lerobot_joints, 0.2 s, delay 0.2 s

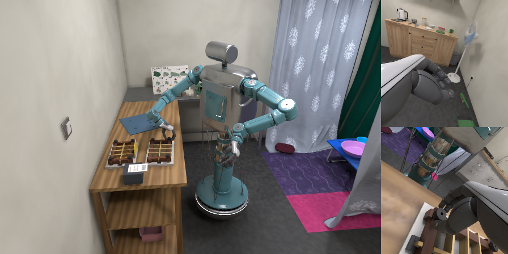R joints 49 34 -56 78 90 -92 -98, 406 -186 65, 0 0 -100, -67 74 0, 30, tips 15 24 124, 24 69 126, 6 69 125. L joints 80 81 -106 122 0 -62 172, 505 423 221, 78 -25 -57, -31 -95 0, 13, tips 15 -33 124, 21 -61 125, 4 -61 125. Torso joints 370. Base. Camera 1347 1162 1020, -57 -67 -47, -76 65 -1
{"right_j1.pos": 49.1, "right_j2.pos": 34.0, "right_j3.pos": -55.7, "right_j4.pos": 78.4, "right_j5.pos": 90.4, "right_j6.pos": -92.2, "right_j7.pos": -98.2, "right_grip.pos": 31, "right_thumb_x.pos": 15.1, "right_thumb_y.pos": 24.3, "right_thumb_z.pos": 124.3, "right_index_x.pos": 23.7, "right_index_y.pos": 68.8, "right_index_z.pos": 125.6, "right_middle_x.pos": 6.1, "right_middle_y.pos": 69.2, "right_middle_z.pos": 125.4, "left_j1.pos": 79.9, "left_j2.pos": 81.3, "left_j3.pos": -105.7, "left_j4.pos": 122.2, "left_j5.pos": 0.1, "left_j6.pos": -62.2, "left_j7.pos": 171.7, "left_grip.pos": 14, "left_thumb_x.pos": 14.9, "left_thumb_y.pos": -32.9, "left_thumb_z.pos": 123.9, "left_index_x.pos": 21.2, "left_index_y.pos": -61.1, "left_index_z.pos": 125.1, "left_middle_x.pos": 4.2, "left_middle_y.pos": -61.0, "left_middle_z.pos": 125.1, "t1.pos": 369.6, "forward.pos": 0.0, "left.pos": 0.0, "turn_left.pos": 0.0}

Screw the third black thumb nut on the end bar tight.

{"right_j1.pos": 49.0, "right_j2.pos": 34.2, "right_j3.pos": -55.6, "right_j4.pos": 78.6, "right_j5.pos": 90.4, "right_j6.pos": -92.0, "right_j7.pos": -98.0, "right_grip.pos": 19, "right_thumb_x.pos": 15.1, "right_thumb_y.pos": 30.3, "right_thumb_z.pos": 124.3, "right_index_x.pos": 23.7, "right_index_y.pos": 62.8, "right_index_z.pos": 125.6, "right_middle_x.pos": 6.1, "right_middle_y.pos": 62.2, "right_middle_z.pos": 125.4, "left_j1.pos": 79.9, "left_j2.pos": 81.3, "left_j3.pos": -105.7, "left_j4.pos": 122.2, "left_j5.pos": 0.1, "left_j6.pos": -62.2, "left_j7.pos": 171.7, "left_grip.pos": 13, "left_thumb_x.pos": 15.0, "left_thumb_y.pos": -32.7, "left_thumb_z.pos": 124.0, "left_index_x.pos": 21.2, "left_index_y.pos": -60.8, "left_index_z.pos": 125.1, "left_middle_x.pos": 4.2, "left_middle_y.pos": -60.4, "left_middle_z.pos": 125.2, "t1.pos": 369.6, "forward.pos": 0.0, "left.pos": 0.0, "turn_left.pos": 0.0}
